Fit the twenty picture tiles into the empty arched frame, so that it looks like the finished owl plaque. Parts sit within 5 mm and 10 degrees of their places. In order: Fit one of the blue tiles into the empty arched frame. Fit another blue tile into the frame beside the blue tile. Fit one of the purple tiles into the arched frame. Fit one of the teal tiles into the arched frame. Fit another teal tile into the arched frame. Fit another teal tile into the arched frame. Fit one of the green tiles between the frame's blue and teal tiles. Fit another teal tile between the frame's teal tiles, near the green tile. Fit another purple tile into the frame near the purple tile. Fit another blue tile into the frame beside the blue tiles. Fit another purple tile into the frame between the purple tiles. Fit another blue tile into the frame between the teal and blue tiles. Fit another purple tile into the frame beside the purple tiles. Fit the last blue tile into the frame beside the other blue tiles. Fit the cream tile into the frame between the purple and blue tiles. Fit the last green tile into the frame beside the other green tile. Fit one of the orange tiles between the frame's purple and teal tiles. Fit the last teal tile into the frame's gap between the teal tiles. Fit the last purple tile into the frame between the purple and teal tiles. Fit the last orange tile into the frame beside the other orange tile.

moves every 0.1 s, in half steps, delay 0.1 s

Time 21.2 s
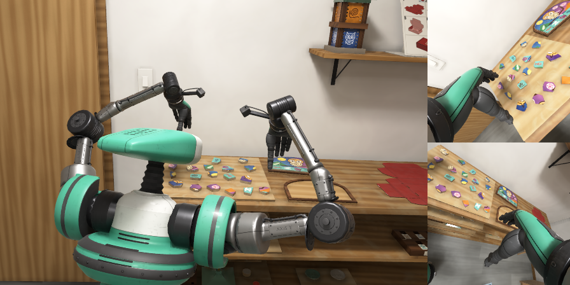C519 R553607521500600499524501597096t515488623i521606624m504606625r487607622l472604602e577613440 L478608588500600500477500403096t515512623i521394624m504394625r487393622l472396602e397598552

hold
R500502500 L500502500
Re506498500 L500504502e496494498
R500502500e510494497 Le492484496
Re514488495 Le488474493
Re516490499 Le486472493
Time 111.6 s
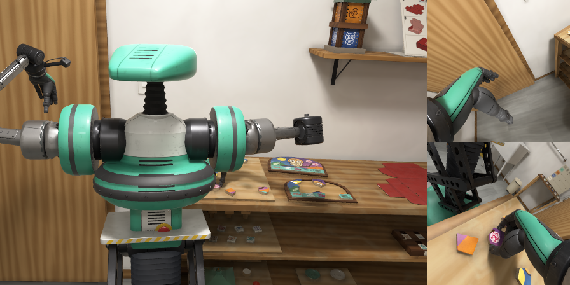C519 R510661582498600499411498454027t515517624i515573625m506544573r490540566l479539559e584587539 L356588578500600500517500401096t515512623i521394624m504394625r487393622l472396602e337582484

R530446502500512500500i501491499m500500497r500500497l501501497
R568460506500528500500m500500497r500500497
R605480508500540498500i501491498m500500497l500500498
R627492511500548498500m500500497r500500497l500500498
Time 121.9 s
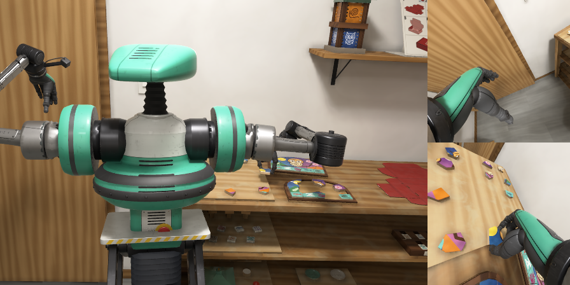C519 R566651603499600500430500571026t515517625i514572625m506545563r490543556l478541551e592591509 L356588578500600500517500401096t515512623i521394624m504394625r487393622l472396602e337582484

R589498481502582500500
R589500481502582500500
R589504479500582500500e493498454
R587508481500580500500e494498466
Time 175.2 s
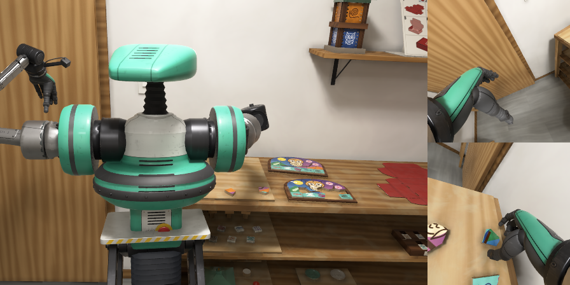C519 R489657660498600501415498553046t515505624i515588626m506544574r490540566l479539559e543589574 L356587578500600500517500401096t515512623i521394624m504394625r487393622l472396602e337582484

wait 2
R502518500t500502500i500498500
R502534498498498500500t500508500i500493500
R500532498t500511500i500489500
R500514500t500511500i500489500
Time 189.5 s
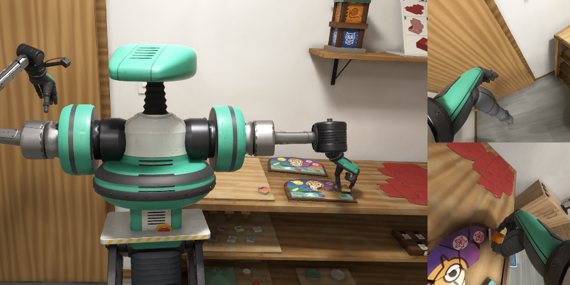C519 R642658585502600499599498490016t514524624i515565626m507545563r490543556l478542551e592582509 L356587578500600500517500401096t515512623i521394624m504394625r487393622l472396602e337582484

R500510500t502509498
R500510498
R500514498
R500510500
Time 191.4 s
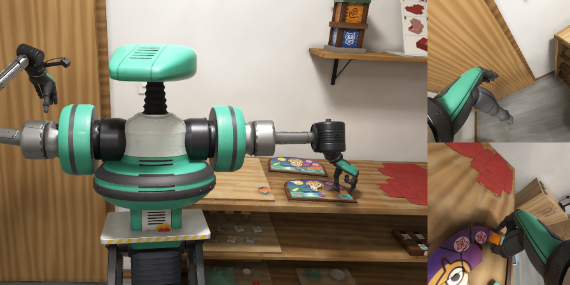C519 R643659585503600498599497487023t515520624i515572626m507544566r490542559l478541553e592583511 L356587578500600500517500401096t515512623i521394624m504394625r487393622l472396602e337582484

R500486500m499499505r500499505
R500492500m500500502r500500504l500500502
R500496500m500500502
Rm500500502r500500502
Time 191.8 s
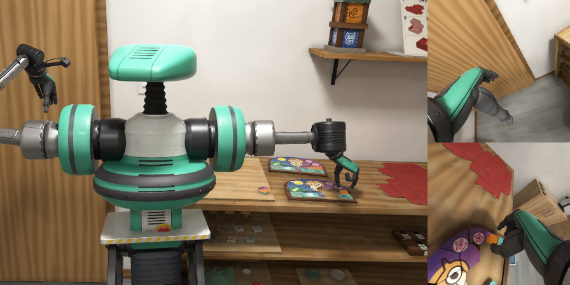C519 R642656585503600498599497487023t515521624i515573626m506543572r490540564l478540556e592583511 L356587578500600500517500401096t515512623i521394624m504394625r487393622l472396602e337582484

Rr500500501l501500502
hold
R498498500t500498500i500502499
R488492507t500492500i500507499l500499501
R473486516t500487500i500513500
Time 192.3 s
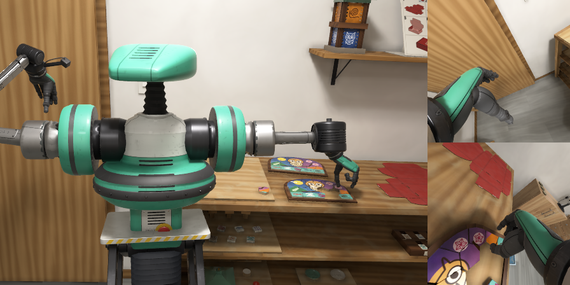C519 R642656585503600498599497487024t515520624i515574625m506543574r490540566l479540559e592583510 L356587578500600500517500401096t515512623i521394624m504394625r487393622l472396602e337582484

R438480534500496500500t500486500i500514500
R407476549
R385482561500494502500
R379490565500494502500
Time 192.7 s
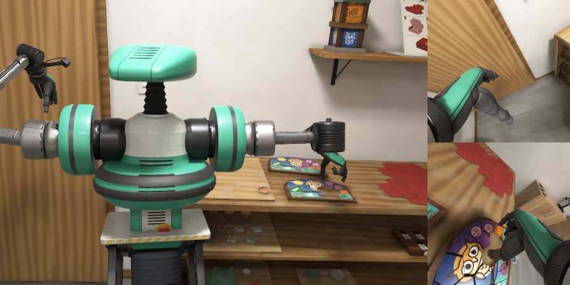C519 R628652593503600499599497489046t515505624i515589625m506543574r490540566l478539560e592583512 L356587578500600500517500401096t515512623i521394624m504394625r487393622l472396602e337582484

R377498565500494502500
R377500565500496500500
R377500565500494500500
R377500565500494502500
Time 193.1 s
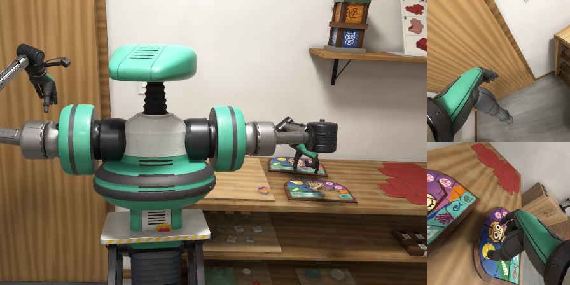C519 R603651606503600499600497493047t515504624i515589625m506543574r490540566l478539560e590587523 L356587578500600500517500401096t515512623i521394624m504394625r487393622l472396602e337582484

R377500565500494502500e468522580
R377500565500494502500e461518584
R377498565500494500500
R377500565500496500500
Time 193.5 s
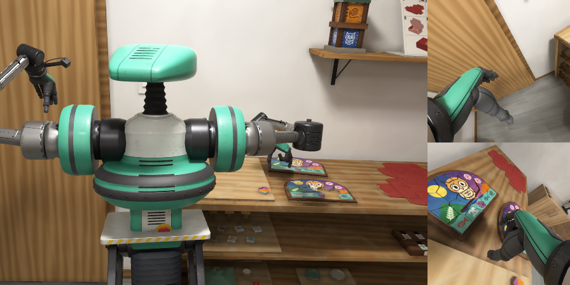C519 R578651619502600499600498497047t515504624i515589625m506543574r490540566l478539560e584592539 L356588578500600500517500401096t515512623i521394624m504394625r487393622l472396602e337582484

R377498565500496500500
R377498565502494502500
R379500563502494502500
R379500563500494500500e408506573
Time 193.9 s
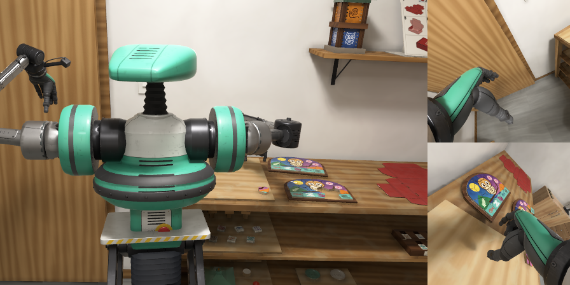C519 R552651632502600499600498501047t515504624i515589625m506543574r490540566l478539560e570596557 L356587578500600500517500401096t515512623i521394624m504394625r487393622l472396602e337582484

R377504563500494500500e398502570
R379506563502494500500
R389516558502494500500
R401518552
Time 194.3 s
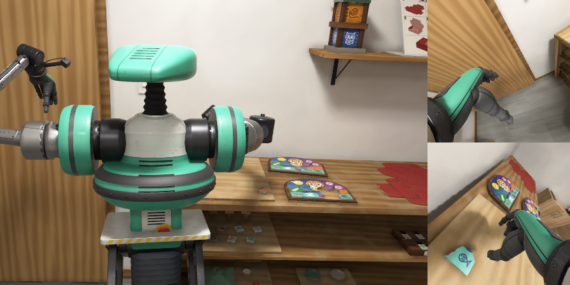C519 R528652645502600499600498505047t515504624i515589625m506543574r490540566l478539560e550598571 L356588578500600500517500401096t515512623i521394624m504394625r487393622l472396602e337582484

R426520538502496500500
R453518525
R481514513
R494510504
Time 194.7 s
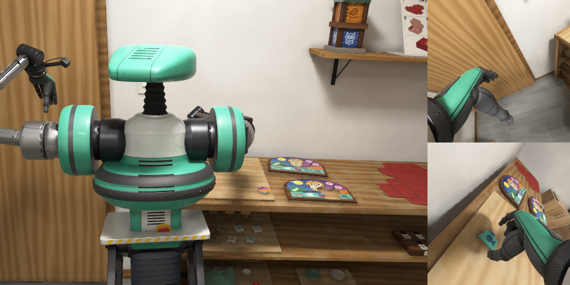C519 R514656652502600499600498507047t515504624i515589625m506543574r490540566l478539560e530599577 L356588578500600500517500401096t515512623i521394624m504394625r487393622l472396602e337582484

hold
R500502500
hold
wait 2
R502518498498502502500t500506500i500493500
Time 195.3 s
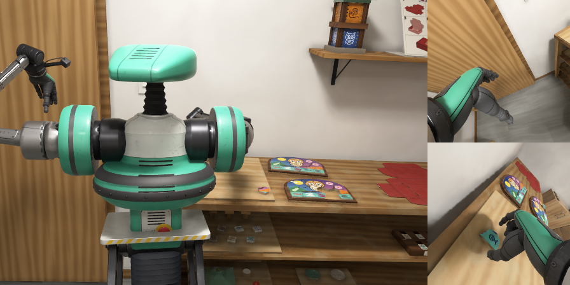C519 R514657652502600500600498507047t515504624i515589625m506543574r490540566l478539560e529600577 L356588578500600500517500401096t515512623i521394624m504394625r487393622l472396602e337582484

R502534498t500512500i500488500
R500532498t500512500i500487500
R498514500t500511500i500488500
Rt500509500i500489500
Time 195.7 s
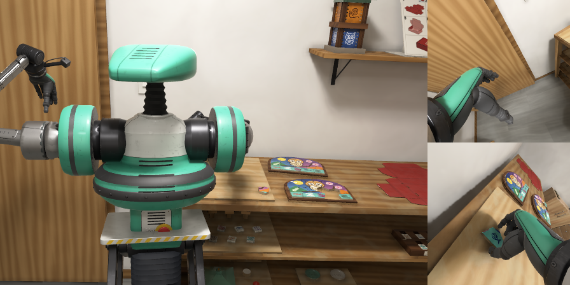C519 R514662652501600499600499506032t515514624i515578625m506543574r490540566l478539560e527602576 L356588578500600500517500401096t515512623i521394624m504394625r487393622l472396602e337582484

R500500500500502500500t500508500i500496500
Rt500498500i500499500
R500496500t501502499i501495499m500500499r500500499l501501499
R502482500t501505498i501491498m500500497r500500497l501500497
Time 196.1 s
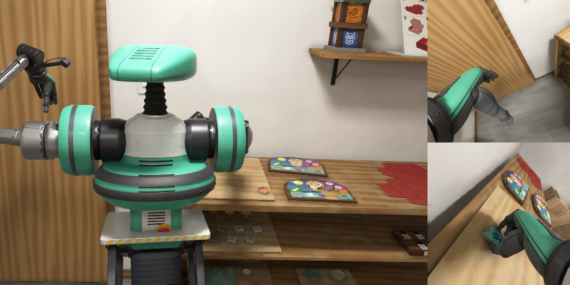C519 R513663652501600499600499505024t514519625i515573626m506543574r490540566l478539560e526602577 L356587578500600500517500401096t515512623i521394624m504394625r487393622l472396602e337582484

R504466498500498500500t501507499i501492499l501500497
R512450491500494500500t501509499i501492499m500500497r500500497l501500497
R523446483500488500500m500500497r500500497l501500497e564474492
R554460465500478502500t501509499m500500497e607478476
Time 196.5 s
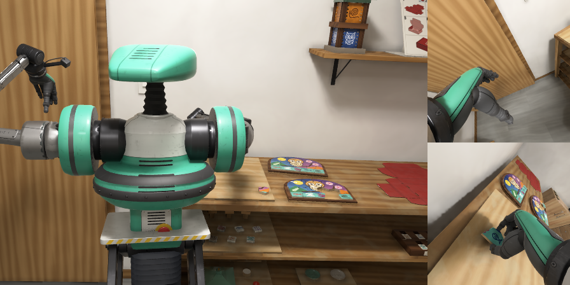C519 R514657652501600499600499507023t515519624i516571625m506543571r490540563l479539557e530600576 L356588578500600500517500401096t515512623i521394624m504394625r487393622l472396602e337582484

R581480447500466502500i500491498m500500497r500500497l500500498
R600494432500456502500
R606498426498452500500m500500497r500501497l500501498
R606498424498452500500
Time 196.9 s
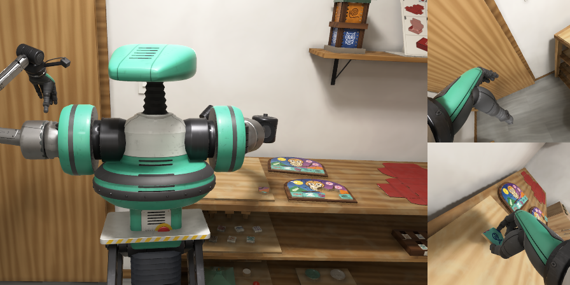C519 R529651642501600500596499529023t515519624i515571625m506543567r490540560l479539554e556597568 L356588578500600500517500401096t515512623i521394624m504394625r487393622l472396602e337582484

R606500424500450502500m500500497r500501498l500501498
R606500424500450502500
R608500424500452500500
R608498426500452500500m500501499r499501499l500501499
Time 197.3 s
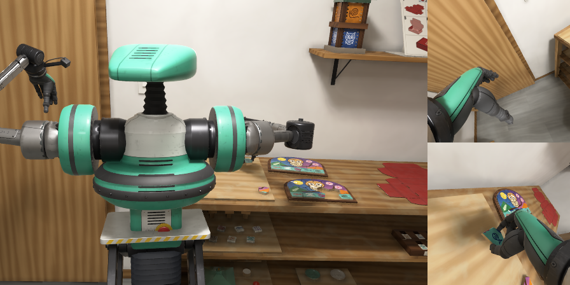C519 R551651627500600500580500560023t515519624i515571625m506544564r490541557l479540552e581593543 L356588578500600500517500401096t515512623i521394624m504394625r487393622l472396602e337582484

R610498426500452500500
R610498424500452502500e530460352
R610498424500452502500t500509499m500501499r500502499
R610498426500452502500
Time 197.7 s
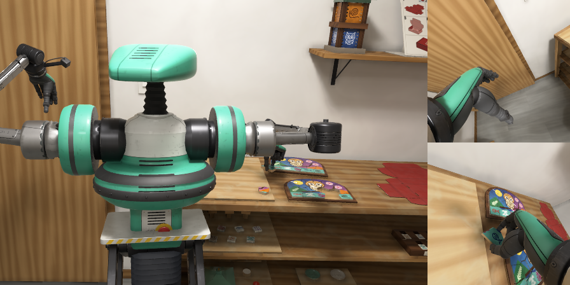C519 R573651612500600500555500584023t515519624i515571625m506544563r490541556l478541551e592584514 L356588578500600500517500401096t515512623i521394624m504394625r487393622l472396602e337582484

R610500426500450500500
R604500430502454500500
R597498436502458498500e489490441
R593498439502458498500e491518452
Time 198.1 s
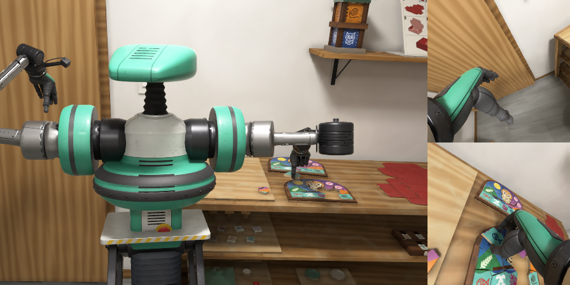C519 R595652597499600500524500597024t515519624i515571625m506545562r490543556l478541551e591577492 L356587578500600500517500401096t515512623i521394624m504394625r487393622l472396602e337582484

R593502439502458498500e494542462
R593510437500458500500e494552472
R589516439500458500500
R579520445500460500500
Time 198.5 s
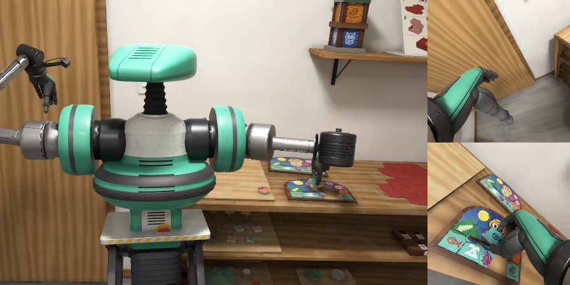C519 R614652584499600501496499600024t515519624i515571625m506545562r490543556l478541551e589584484 L356588578500600500517500401096t515512623i521394624m504394625r487393622l472396602e337582484

R558520459500470498500
R535516476500482498500
R515512489500492498500
R506508496
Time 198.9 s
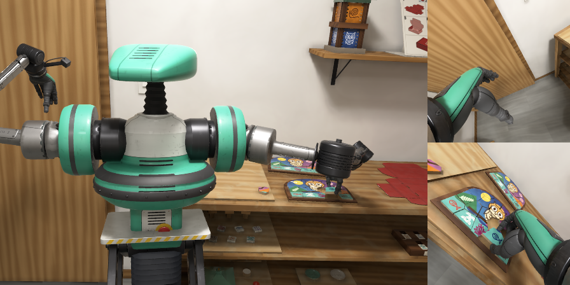C519 R626656576499600502475498597024t515519624i515571625m506545562r490543556l478541551e590590486 L356587578500600500517500401096t515512623i521394624m504394625r487393622l472396602e337582484

hold
hold
R500500500
hold
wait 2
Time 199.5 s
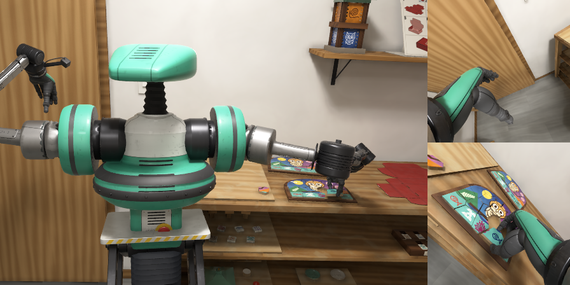C519 R627658575499600502473498596024t515519624i515571625m506545562r490543556l478541551e590591486 L356587578500600500517500401096t515512623i521394624m504394625r487393622l472396602e337582484

R498502500500500506500
R498506502501500512500
R498508502501500510500
R498508500
R500510500
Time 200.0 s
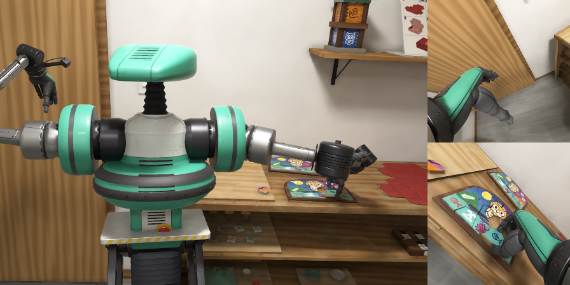C519 R627659575494600502474496596024t515519624i515571625m506545562r490543556l478541551e590592488 L356587578500600500517500401096t515512623i521394624m504394625r487393622l472396602e337582484

R500512500
hold
R500502500
hold
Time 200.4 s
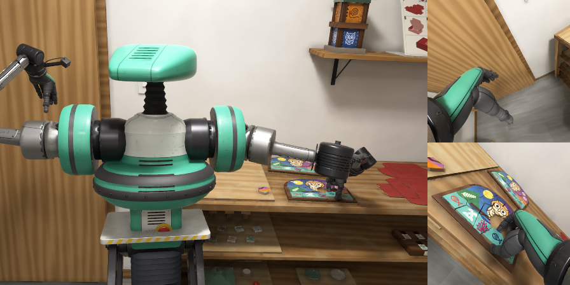C519 R627661575493600502474496596024t515519624i515571625m506545562r490543556l478541551e590593488 L356587578500600500517500401096t515512623i521394624m504394625r487393622l472396602e337582484

hold
R500500498t500505499i501496499
R500502498t500501500i500499500
Rt500499500i500501500
Rt500498500i500501500
R500498500t500497500i500502500
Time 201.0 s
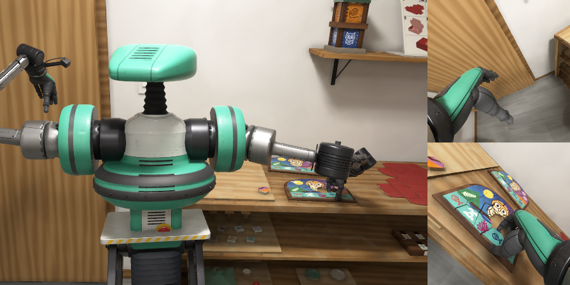C519 R627661575494600502474496596025t514518624i515572625m506545562r490543556l478541551e590593488 L356587578500600500517500401096t515512623i521394624m504394625r487393622l472396602e337582484

R500494500t500497500i500503500
R500482500t500493500i500509500m500499505r500499502l500499501
R498470500t500488500i500514500m500499506r500498506l500498505
R486458505500498500500t500484500i500517500m500500506r500499504l500499504
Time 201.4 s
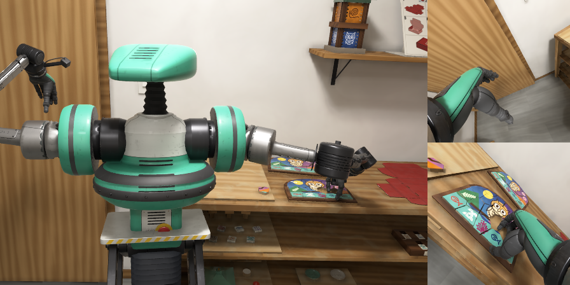C519 R627660575494600502474496596031t514514624i515576625m506545563r490543556l478541551e590592488 L356587578500600500517500401096t515512623i521394624m504394625r487393622l472396602e337582484

R471454512502496500500t501488500i501514500m500500506r500497504l501499506
R439466521502492500500m500500505r500498504
R408482533500486500500i500503500m500499504l501499504
R386492543500484500500l500500502
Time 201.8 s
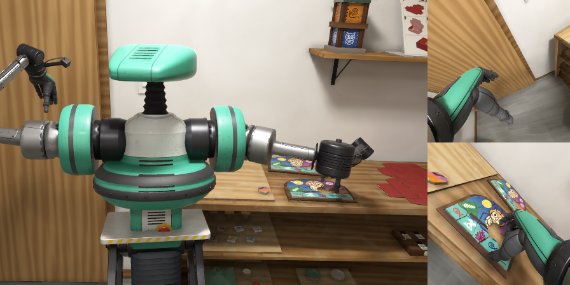C519 R620652577494600503471495596055t515499625i515594625m506544572r490539562l479539557e590590485 L356587578500600500517500401096t515512623i521394624m504394625r487393622l472396602e337582484

R380498545500484498500m500500501r500500502
R378500545502482498500m500500501r500501501
R376498545502482500500r500501501
R376498545502482500500r500501501
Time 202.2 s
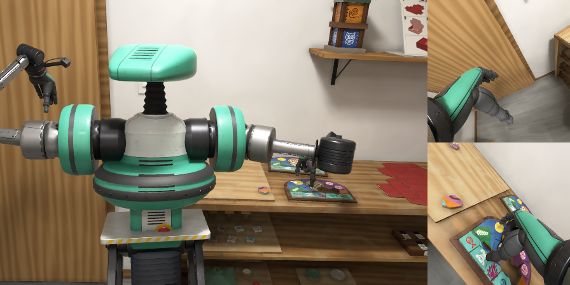C519 R597651586495600502460496591056t515498625i515595625m506544574r490539565l478539559e590587486 L356588578500600500517500401096t515512623i521394624m504394625r487393622l472396602e337582484

R378500545500482500500e508498542
R378500545500482500500e509502550
R378500545500484500500
R376496545502484500500
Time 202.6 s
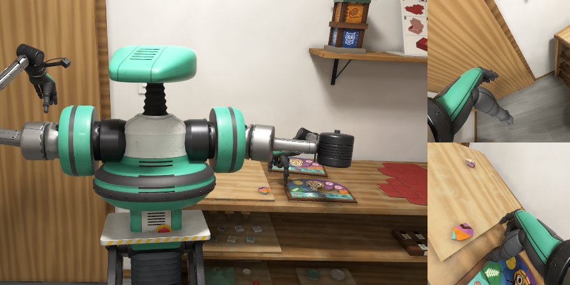C519 R572651595496600501448497586056t515498625i515595626m506544574r490540566l478539559e592586494 L356588578500600500517500401096t515512623i521394624m504394625r487393622l472396602e337583485

R378498543502482500500
R378498543502482500500
R378498545502482498500
R378498545502482498500
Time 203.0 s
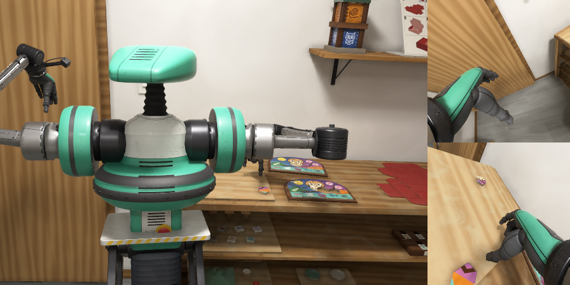C519 R546651604496600502438496579056t515498625i515595626m506544574r490540566l478539559e592586509 L356587578500600500517500401096t515512623i521394624m504394625r487393622l472396602e337583485

R378498545500482500500
R378500543500484500500e472506604
R378500545502484498500e462504604
R378500545502482498500e452502605
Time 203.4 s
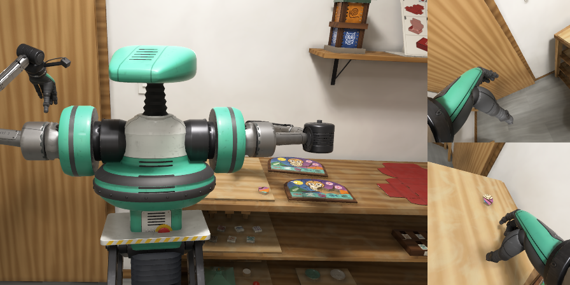C519 R521651613497600501429497570056t515498625i515595626m506544574r490540566l478539559e588589529 L356588578500600500517500401096t515512623i521394624m504394625r487393622l472396602e337583485

R380510541500482500500e444510601
R388514540502484500500e439508592
R402520536502488500500e438514578
R427518526502490500500e451512555
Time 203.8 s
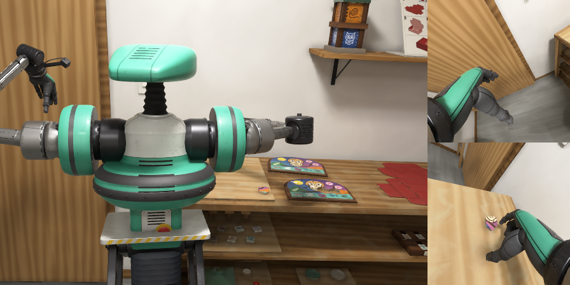C519 R497653622498600501421498561056t515498625i515595626m506544574r490540566l478539559e577590550 L356588578500600500517500401096t515512623i521394624m504394625r487393622l472396602e337582484

R455518517
R480514507502498500500
R494510502
hold
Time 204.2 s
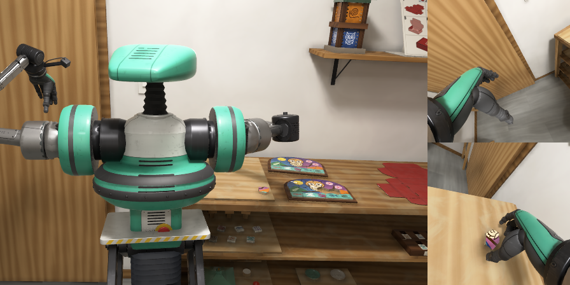C519 R486656626498600501418498557056t515498625i515595626m506544574r490540566l478539559e569592559 L356588578500600500517500401096t515512623i521394624m504394625r487393622l472396602e337582484

hold
hold
hold
hold
R502520502t500505500i500495500
